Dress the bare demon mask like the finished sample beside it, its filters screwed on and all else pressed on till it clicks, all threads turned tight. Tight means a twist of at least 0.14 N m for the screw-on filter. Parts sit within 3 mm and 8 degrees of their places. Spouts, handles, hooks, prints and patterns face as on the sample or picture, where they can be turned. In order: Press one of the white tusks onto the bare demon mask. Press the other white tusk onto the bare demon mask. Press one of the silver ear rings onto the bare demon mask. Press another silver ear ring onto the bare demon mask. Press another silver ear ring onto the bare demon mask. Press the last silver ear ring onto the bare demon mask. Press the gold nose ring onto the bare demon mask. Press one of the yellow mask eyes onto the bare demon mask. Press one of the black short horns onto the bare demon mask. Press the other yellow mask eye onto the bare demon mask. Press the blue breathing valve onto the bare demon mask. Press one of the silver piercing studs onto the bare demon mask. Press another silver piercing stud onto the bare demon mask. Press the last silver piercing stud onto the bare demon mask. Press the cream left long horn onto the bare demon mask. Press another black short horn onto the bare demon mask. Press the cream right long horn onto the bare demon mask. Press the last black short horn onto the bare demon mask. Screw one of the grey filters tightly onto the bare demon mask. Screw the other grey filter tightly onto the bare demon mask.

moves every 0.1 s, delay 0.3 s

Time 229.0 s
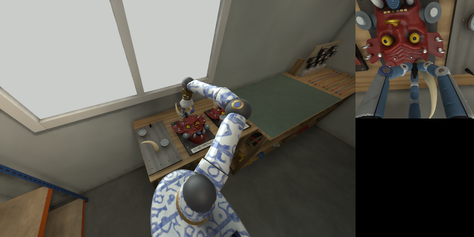C546 R512654404499600500401499516012t500486646i512507646m488506646e558582338

hold
hold
hold
R500502500
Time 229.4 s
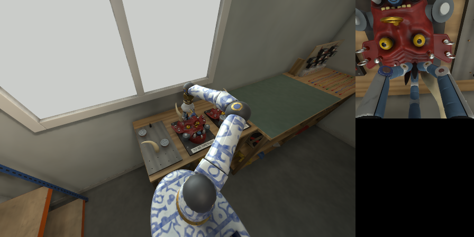C546 R513659404500600500401500515012t500486646i512507646m488506646e559584338

R499504500
R499505500
R500505500
R500505500
R500504500
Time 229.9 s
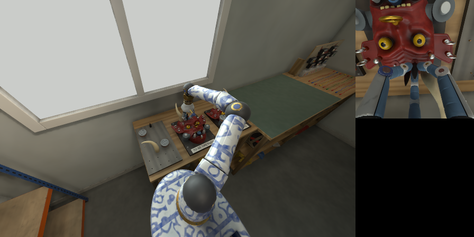C546 R513661404500600500401500515012t500486646i512507646m488506646e559584339

R500504499
R500504499
R500502500
hold
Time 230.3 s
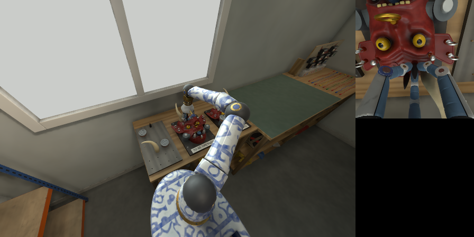C546 R513663404500600500401500515011t500486646i512507646m489506646e559585339

hold
R500503500t500514492i481488488m519490488
R500507500t500522487i472483479m528485479
R500509500t500524485i470482476m530484476
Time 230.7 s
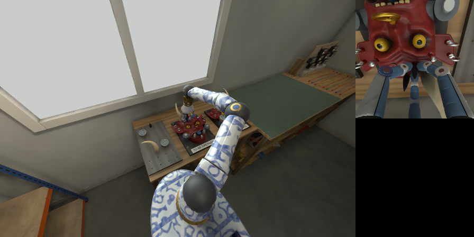C546 R513664404500600500401500515011t500486646i512507646m488506646e559585339

R500512500
R500514500i470483476m530483476
R500515500
hold
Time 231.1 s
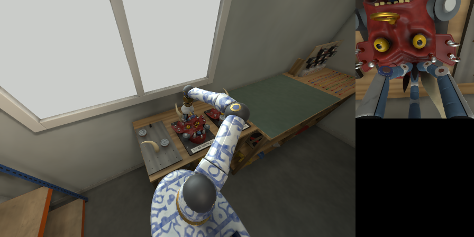C546 R513664405500600500401500515010t500487645i512507646m489506646e559586340

hold
R500509500
R500505500
R500502500
R500500500t500518490i477486484m524487483
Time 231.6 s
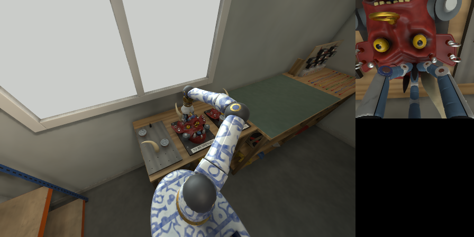C546 R513665405500600501401500515010t500487645i511507645m489506645e559586340

R500499500t500506497i491495495m509495495
Rt500499500i500500499m499500500
Ri501501500
Rt500499500m499501500
Rt500498499i501501499m499501499
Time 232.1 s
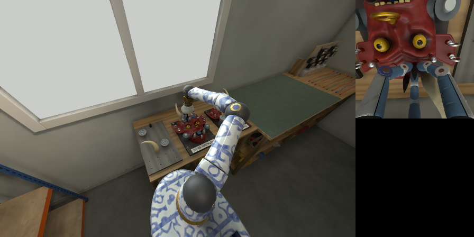C546 R513664404500600500401500515012t500486645i512507646m488506646e559586339

Rt500497499i502501499m498501499
Rm498501499
Rt500499500i502501500m498501500
R500499500t500499501i502501501m497502501
R500496500t500498501i502501501e502502499
R499487499t500498501i502501501m498502501
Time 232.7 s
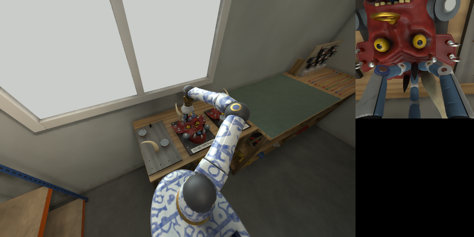C546 R513664404500600500401500515020t500482645i515509645m485508645e559586339

R498478497500501500500t500495501i504502501m496503501
R491470491500504500500t500490501i509505501m492505501
R483467483500506500500t500489500i510506500m490506500
R473472472500508500500t500492500
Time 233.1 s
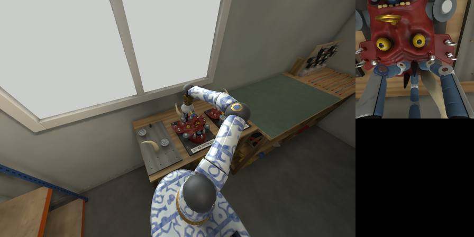C546 R512659404500600500401500516026t500479646i518510646m482510646e559584338

R465480465500509500500i504502500
R462489461499510500500
R461494459499511501500
R460498459499512501500
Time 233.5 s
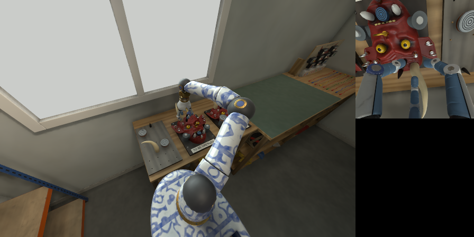C546 R502647393500600501404500527047t500468646i527516646m473515646e557574334

R460500459499512501500
R460502459499511501500e483486499
R460502459500511501500e481487500
R460502459500510501500
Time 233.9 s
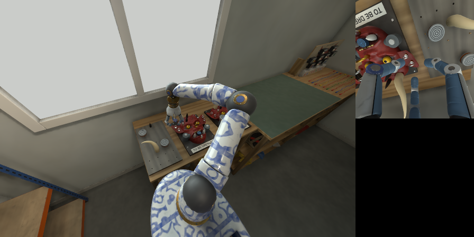C546 R488646378501600500409500541048t500468646i527516647m472516646e553567331

R461502461499509501500
R467504466499507501500
R473505473499506501500
R482506482499504501500
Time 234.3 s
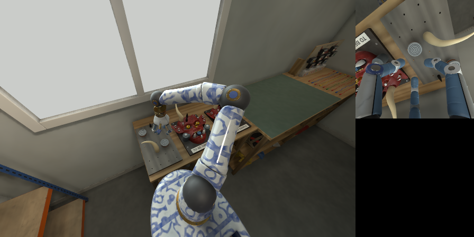C546 R472647361501600501416500554048t500468646i527516647m472516646e545560331

R490507489
hold
R499501499
hold
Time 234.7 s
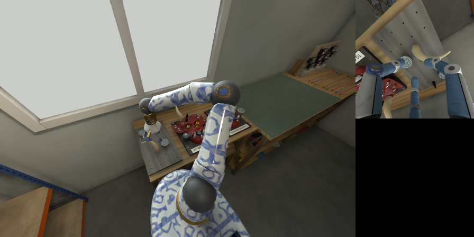C546 R461650350500600500420500561048t500468646i527516647m472516646e535557331

hold
R499510500500501500500
R499520500
R499528500
R500533500
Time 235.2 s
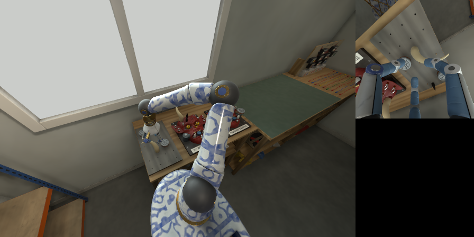C546 R461650350500600500421500561048t500468646i527516647m472516646e534558332

R500536500
R500536500e492517515
R500533500e493517514
R500528500t500502500i498499500m502499500
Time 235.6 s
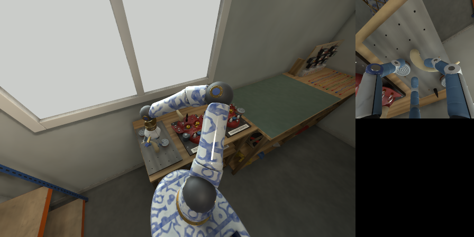C546 R461663350500600500421500561048t500468646i527516647m472516646e531562338

R500520500t500505500i496498500m504498500
R500512500
R500505500t500505500i496498500m504498500
Rt500504500i496498500m504498500
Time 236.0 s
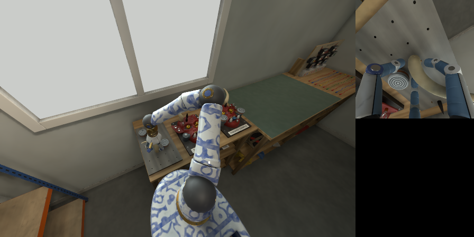C546 R461676350500600500421500561046t500469646i527515647m473516646e528569343

Rt500504500i496498500m504498500
Rt500504500i496497500m504498500
Rt500504500i496497500m504498500
Rt500499500i496497500m504498500
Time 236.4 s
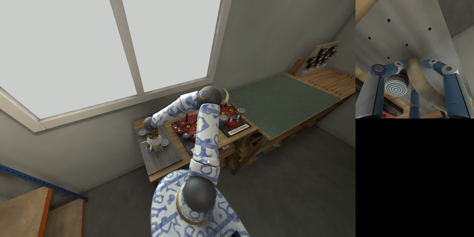C546 R461678350500600500421500561036t500474646i523513647m477513646e527569343

R500500500t500499500i499500500m504497500
Rt500505498i494497497m505497497
Rt500511496i488494494m511494494
Rt500511496i488493494
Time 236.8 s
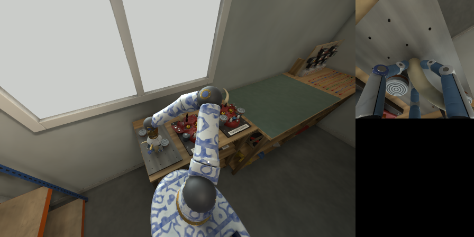C546 R461678350500600500421500561029t500476647i519510647m481511647e528569343

R500498500
R500491500500501500500
R502482501500503500500
R508470508500507500500
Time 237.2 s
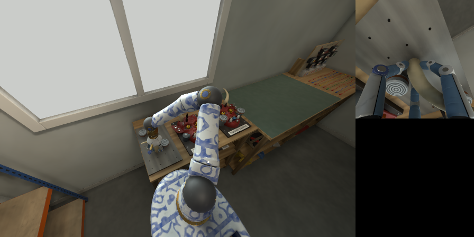C546 R461678350500600500421500561026t500478646i518510646m482510646e528569343

R516462516500512500500
R524463525500516500500i488493494m511493495
R531469532500518500500t500511496i486492493m512493494
R534476535500519500500t500512495i485491492m514492493
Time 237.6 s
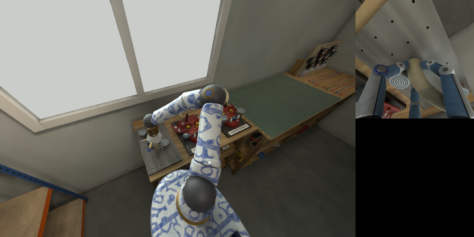C546 R463669352500600500426500567026t500478646i518510646m482511646e533563337

R534482535500519499500t500513495i484491492m515491493
R534486535500520499500
R533489534500520500500
R533489534500520500500
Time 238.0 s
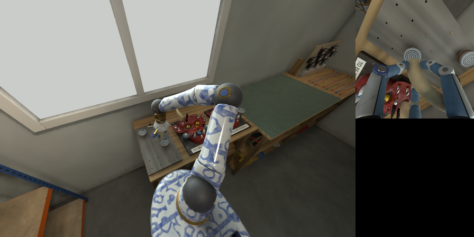C546 R475657365499600500446500584026t500478646i517510646m482511646e542559331

R532489533500520499500
R531490532500519499500
R531490533501519500500
R532490533501520500500
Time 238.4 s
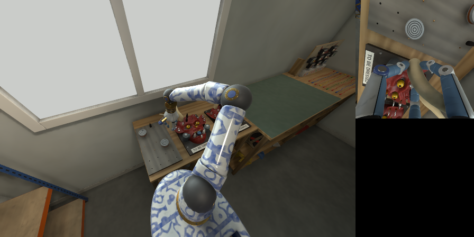C546 R488652378499600500469500595026t500479646i517510646m482511646e546560329

R532490533501520499500
R533490534500519499500
R534491535500519500500
R536494537501519500500
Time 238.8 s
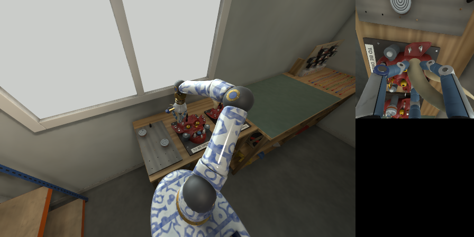C546 R503647394499600500501500600026t500479646i517510646m482511646e548563331

R537498538501519499500
R534507535500517499500
R528517530500514499500
R518526519501510499500
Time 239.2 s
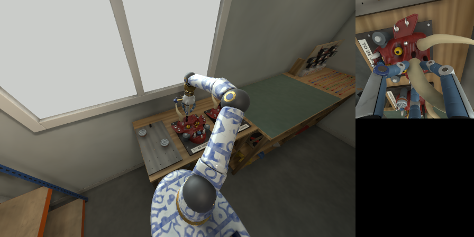C546 R517644410499600499529501596026t500479646i517510646m482511646e548570337

R508529509501507499500
R502524503
R500517501501501500500
R499508500
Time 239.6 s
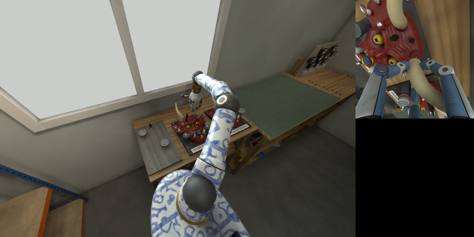C546 R527652420500600499546501589025t500479646i517510646m482511646e547579343

hold
hold
hold
R500504500500501501500
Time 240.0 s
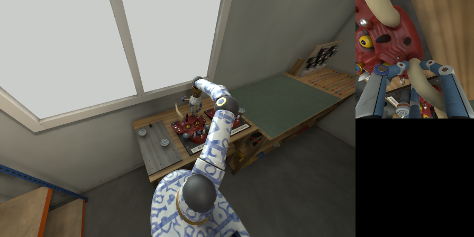C546 R528658421500600500548500588025t500479646i517510646m482511646e547581343

R500507499499501501500
R500508499
R500506500500500501500
R500504500
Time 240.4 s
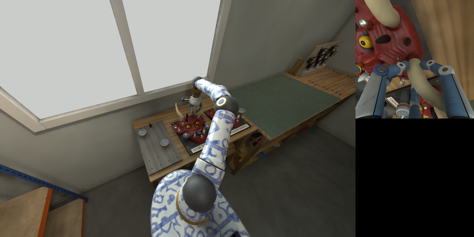C546 R527659421499600500549501587025t500479646i517510646m482511646e548582344

R500504500
R500504500
R500504500
hold
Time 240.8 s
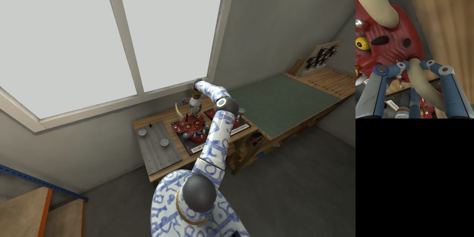C546 R527662421498600499549502587025t500479646i517510646m482511646e548583344

Rt500513494i485491492m515492492
hold
hold
R500503500t500520490i477487486m522487486
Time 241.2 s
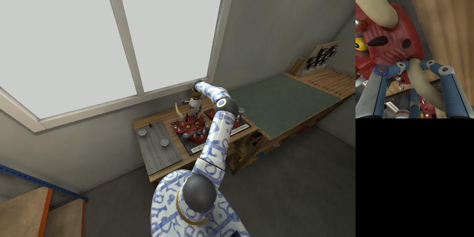C546 R527663421498600499549502587025t500479646i517510646m482511646e549583344

R500506500t500525486i470483479m529483480
R500508500m529483480
R500511500t500525486i470483479
R500513500m529482480
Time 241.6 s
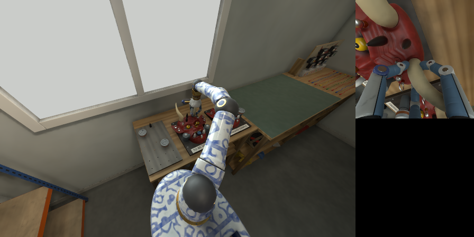C546 R527664421498600499549502587025t500479646i517510646m483511646e549584344

R500515500i471482479m529482479
R500516500
R500517500
hold
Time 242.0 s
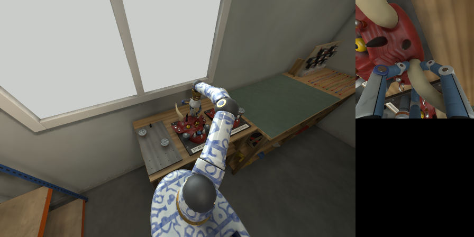C546 R527664421498600500549501587024t500480645i517510645m483511645e549584345

hold
R501511501
R501505501
R500502500
R500500500t500519491i477486486m522486487
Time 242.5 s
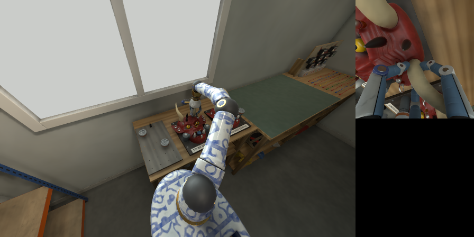C546 R527664421498600500549501587024t500480645i517510645m483512644e549584345

R500500500t500507497i492495496m508495496
R500500500t500499500i500500499m500500499
Ri501500500m500501500
Rt500499500i501500500m499501500
Rt500498500i501501500m499501500
